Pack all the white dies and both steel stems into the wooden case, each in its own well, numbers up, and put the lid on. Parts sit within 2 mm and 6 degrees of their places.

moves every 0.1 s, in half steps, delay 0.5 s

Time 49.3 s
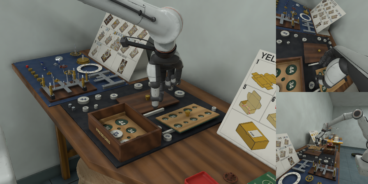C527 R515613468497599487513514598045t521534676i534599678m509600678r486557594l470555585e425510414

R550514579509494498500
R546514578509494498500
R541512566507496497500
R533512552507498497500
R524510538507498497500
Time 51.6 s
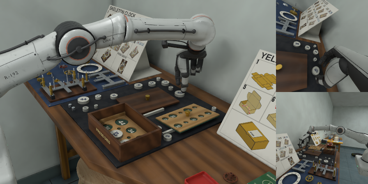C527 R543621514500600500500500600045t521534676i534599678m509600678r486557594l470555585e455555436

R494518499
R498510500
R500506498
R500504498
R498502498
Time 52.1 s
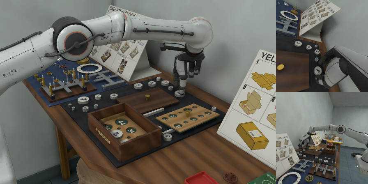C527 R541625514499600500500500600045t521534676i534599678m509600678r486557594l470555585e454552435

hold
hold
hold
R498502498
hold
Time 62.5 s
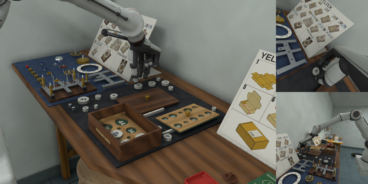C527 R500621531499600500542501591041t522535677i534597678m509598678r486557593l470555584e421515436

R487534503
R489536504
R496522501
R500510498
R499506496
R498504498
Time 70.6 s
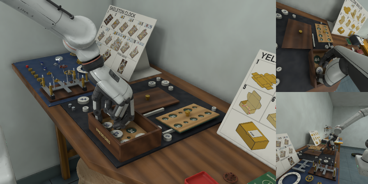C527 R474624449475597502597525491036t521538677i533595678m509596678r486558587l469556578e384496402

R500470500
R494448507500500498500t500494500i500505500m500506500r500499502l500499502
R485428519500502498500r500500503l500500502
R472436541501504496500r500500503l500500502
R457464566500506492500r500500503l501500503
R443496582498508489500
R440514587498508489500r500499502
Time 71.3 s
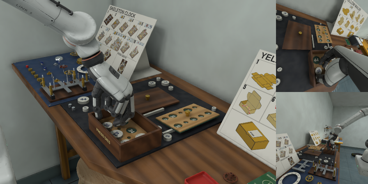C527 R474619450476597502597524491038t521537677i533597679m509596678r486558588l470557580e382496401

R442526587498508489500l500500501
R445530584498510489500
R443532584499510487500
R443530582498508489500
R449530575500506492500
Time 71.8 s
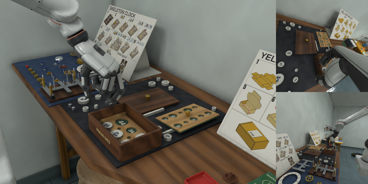C527 R464609465484599503598516485049t521532677i533602678m509602678r486558593l470556584e376496396

R460526561501506494500
R473518539500504498500
R485512523500502500500
R493506511
R498502502
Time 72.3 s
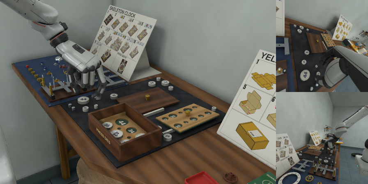C527 R450617488497600500597503476049t521532677i533602678m509602678r486557593l470556584e384497409

hold
hold
hold
hold
hold
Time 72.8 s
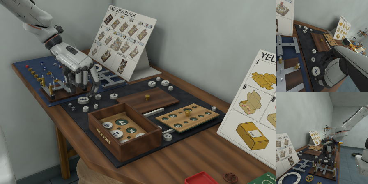C527 R445621497500600500596500473049t521532677i533602678m509602678r486557593l470556584e386499420

hold
R501498496
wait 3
R503518503
R504534509
R503534507
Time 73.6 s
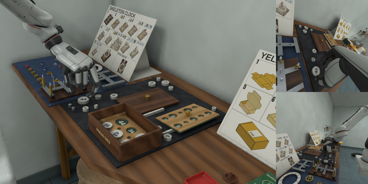C527 R445621496499600500596501474049t521532677i533602678m509602678r486557593l470556584e386498419

R502522500
R500514498502498498500
R500506498
R498504498
R498504498
Rt501499500
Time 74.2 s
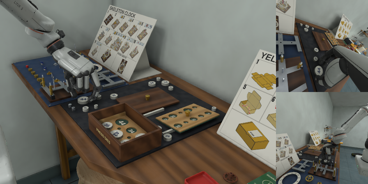C527 R445627498499600500596501473049t521532677i533602678m509602678r486557593l470556584e387500424

Ri500500499
hold
hold
R500500498t501502500i500498500m500497500
R500496498t500503500i500497500m500496500
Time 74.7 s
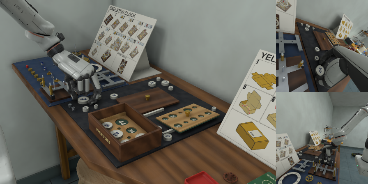C527 R445629498500600501597500474049t521532677i533602678m509602678r486557593l470556584e388500425

hold
Rt500501500i500501501m500499500
Rt500504499i500499500m500498499r500501497l501500497
Rt500503500i500496500m500495500r500500501l501500500
Rt500503500i500495500r500500501
Rt500498500i500496500m500501500
Rt500498500i500496500
Rt500501500i500499500m500498500
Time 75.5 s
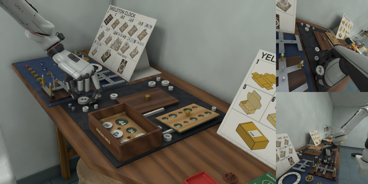C527 R445629498500600501597500474044t521534676i533600678m509598678r486557593l470556584e388500425

Rt500506499i500499499m500495499r500500498l500500498
Rr500500496l500500496
Rt500504500i500499500m500498500r500500496
Rt500503500m500498500r500500496l500501496
Rr499501497
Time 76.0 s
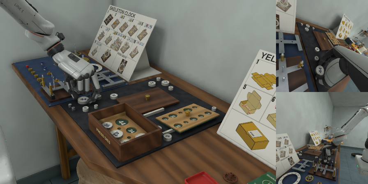C527 R445629498500600501597500474040t521534676i534595678m509597678r486557594l470556584e388500425

Rr499501497l500501498
hold
R499496496
R501482496
R503464495500502500500t500504499i500497499m500497499r500501499l501500499
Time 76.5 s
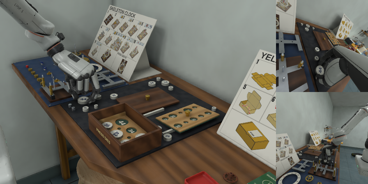C527 R445629498500600501597500474038t521536677i534595678m509595678r486557588l470556579e388500425

R514442483503506505500
R530434466507508508500
R549436445510514510500t501505499i499499500
R558452431513518513500
R564470426515520514500
R568480423516522512500
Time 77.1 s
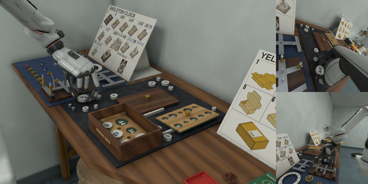C527 R446625498500600501596500474038t521536677i534595678m509595678r486558586l469557578e387499422

R571484421516524510500
R569488421516524510500t500505499m500497499
R567494421516524510500i500497499r500501499
R567498419516524510500l500500499
R564510422515522507500r500501498
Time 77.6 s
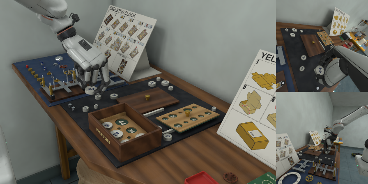C527 R456612486491599511592513464037t522536676i533595678m509594678r486558586l470557577e384496406

R558524431513520505500i500498500
R542536450510516502500
R521542472506510501500
R507536489500506500500
R500524498
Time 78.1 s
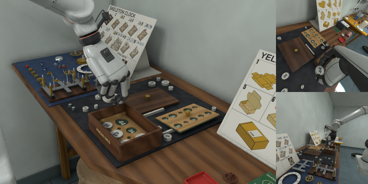C527 R476608464483593533578533447037t522536676i534594678m509594678r486559585l469557577e382496401

R498510500
Rt499504500i500499500
Rr500500501l501500501
hold
Rt500505499
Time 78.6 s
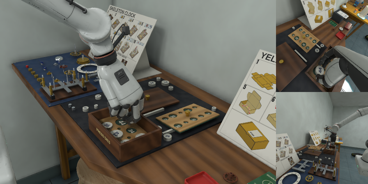C527 R486617453484589543570541441037t522536676i534594678m509594678r486559584l469557576e388497403

hold
hold
hold
hold
R500498500
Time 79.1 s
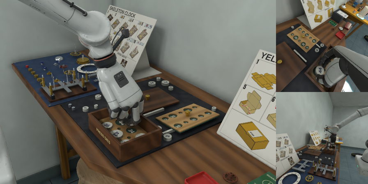C527 R486618453485589542570540441037t521536677i534594678m509594678r486559585l470557577e389497404

hold
Rt501505499
R498500500
Ri499498499
hold
R502506502
R503512507
R501512504
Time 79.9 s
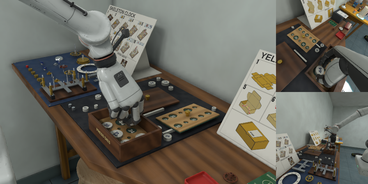C527 R486618453485590542570540441037t521536677i534594678m509594678r486559585l470557577e389497404

R500508500
R498504498
hold
hold
hold
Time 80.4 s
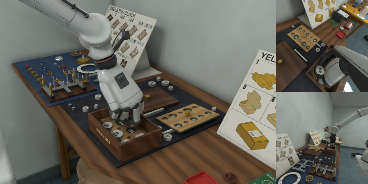C527 R486620454485590542570540441037t521536677i533594678m509594678r486559585l470557577e390497405

R500500500t500502500i500499500m500499500
Rt501500500i500499500m500499500
Rt500499500i500501500m500501500
Rt500499500i500502500m500502500
Rt500496500i500505500m500506500r500499502l500499502
Rt500497500r500498504l500498504
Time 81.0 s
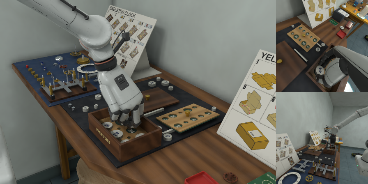C527 R486621454485590542570540441037t521536677i533594678m509594678r486559585l470557577e391497405

Ri500503500r500497505l501498504
Rt500499500r500499504l501500502
Rr500500503l501500502
R498498498
R496486499
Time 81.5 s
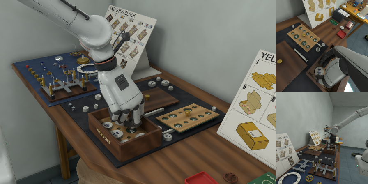C527 R486621454485590542570540441043t521533677i533598678m509598678r486559586l469557578e391497405

R496468501r500500501l500500501
R479454512496494499500
R452448530491482496500l500500501
R440456538487476493500r500500501
R448474533487478493500l500500501
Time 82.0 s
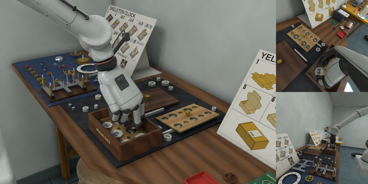C527 R486621454485590542570540441046t521533677i533599678m509600678r486557592l470555583e391497405

R455490529491482496500
R457494527493482496500
R448496531489480495500i500501500
R431496542485474493500
R422498548484470488500
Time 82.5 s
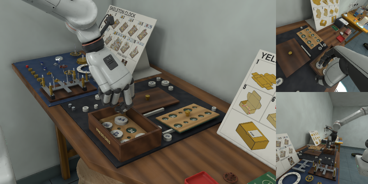C527 R478611459484593535577533446046t521532677i533600678m509600678r486557593l470555584e381496400

R419498552485468486500
R415502551487468487500
R413506552487468487500
R418510547488472489500
R432514540492478492500
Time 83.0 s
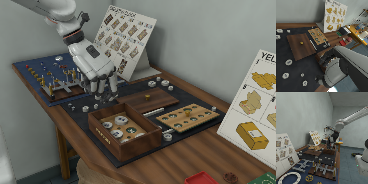C527 R461609469486597518590520461047t521532677i533600678m509600678r486557593l469555584e377496396

R451518526495486495500
R475518511498492500500
R491514502
R500506500
hold
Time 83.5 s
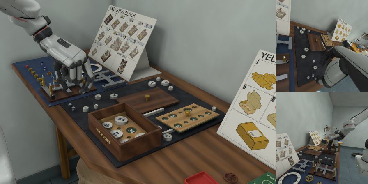C527 R440610482498600502599502486047t521532677i533600678m509600678r486557593l469555584e377496394

hold
hold
Rt500499500i500502501m500499499
Rt500489502i498514503m499487492
Rt500472502i495531502m498472470
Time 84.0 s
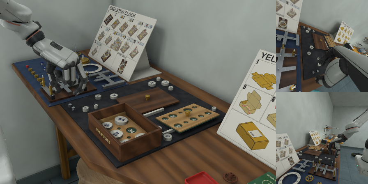C527 R435614485500600500600500491047t521532677i533600678m509600678r486557593l469555584e379496397

Rt500460499i492535499m499465445
Rt501468498i493528497m501478443
Rt500479496i493518496m501494466
Rm501498488
Rm501499494
Rt500498500
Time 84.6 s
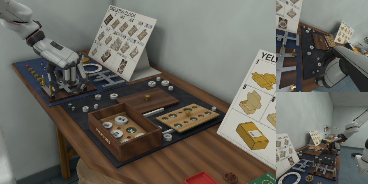C527 R435613485499600500600501491059t521520679i531617681m508584666r486557593l469555584e379496397

Rt500508502i500498501m500500496
Rt500514502i500493502
Rt500516501i500489501
Rt500511500i500489501
Rt500510500i500489500
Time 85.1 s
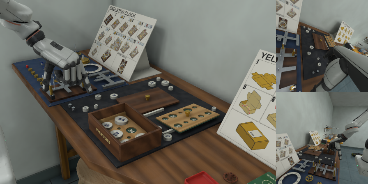C527 R435613485499600500600501491098t521485675i522648676m508562611r486557593l469555584e379496397

Rt500512500i500488500
Rt500512500i500489500
Rt500510500i500489500
Rt500509500i500489500
Rt500508500i500489500
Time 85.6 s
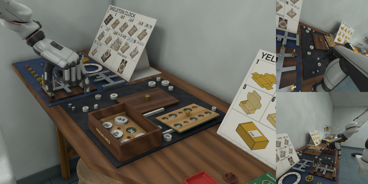C527 R435613485499600500600501491076t522501677i522636678m509562606r486557593l469555584e379496397

Rt500509500i500489500
Rt500509500i500488500
Rt500509500i500488500
Rt500510500i500487500
Rt500510500i500487500
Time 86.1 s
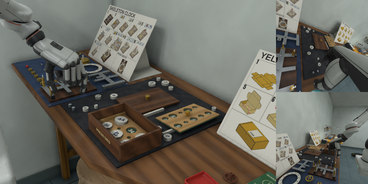C527 R435613485499600500600501491051t522518677i522618678m509562606r486557593l469555584e379496397

Rt500511500i500487500
Rt500511500i500494500
Rt500501499i500497499
Rt500505498i500492498m500500498r500500499l501500499
Rt500503500i500498500m500501500r500500501l501500500
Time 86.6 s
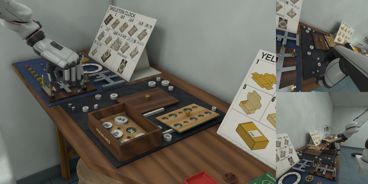C527 R435613485499600500600501491028t521531677i522600678m509561605r486557593l469555584e379496397

Rt500505499i500497499m500500499r499500500
Rt500508498i501494498m500500496r500501496l500501497
Rt500499500i500501500m500500501r500500501l500500501
Rt500501500i500499500m500500501r500500501l501500500
R500498498t500505499i500496499m500500497r500501497l500501498
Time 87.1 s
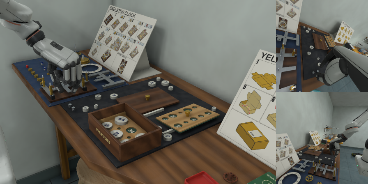C527 R435613485499600500600501491010t522542676i522587678m509562605r486557593l470555584e379496397

Rt501511497i501490497r500500496l501501496
Rt500497502i499506502m500500502r500500502l500500502
Rm500500503r500500503l500500503
Rm500500503r500500503l500500503
R500504498m500500502l500500501
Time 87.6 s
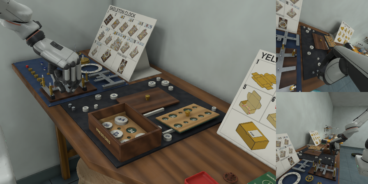C527 R435613485499600500600501491003t522548676i523583677m509562604r486557593l470555584e379496397

R500510498t500499500
R500512498
R500512498
R500512498
R500514498
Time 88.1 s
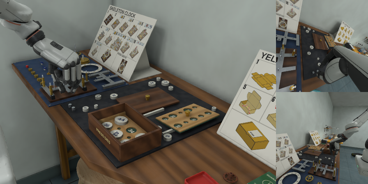C527 R435613485499600500600501491005t522547677i522586678m509562604r486557593l470556584e379496397

R500514498
R500512498
R500508498
R500504498
R500502498
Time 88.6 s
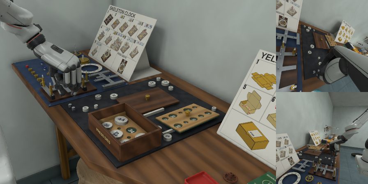C527 R435617485499600500600501491006t522547677i522587678m509562606r486557593l470556585e379496399

R500504498
R500504498
R500504498
hold
R500502500
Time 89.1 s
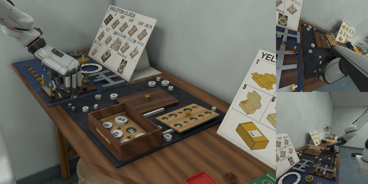C527 R435620485499600500600501491006t522547677i522587678m509562606r486557593l470556585e380496401

R500502500
hold
hold
hold
hold
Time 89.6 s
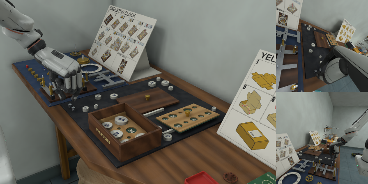C527 R435621484499600500600501491006t522547677i522587678m509562606r486557593l470556585e380496401

R501518504t500499500
R501536513
R502536511
R502524502
R501514496
R500506498
R500504498
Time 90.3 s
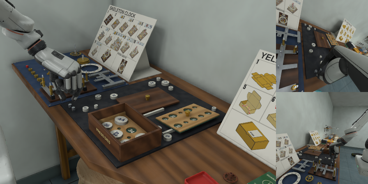C527 R435623485499600500600501491007t522546677i522587678m509562606r486557593l470556585e381496403

R500506498
Ri500501500
hold
hold
R498500500t500502500i500499500
